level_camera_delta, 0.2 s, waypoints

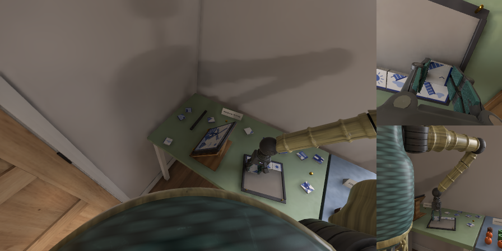R 378 850 384, 0 100 -1, -96 1 28, 49. Camera 883, 0 77 64, 100 0 0

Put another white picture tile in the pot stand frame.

R500502500500500500515
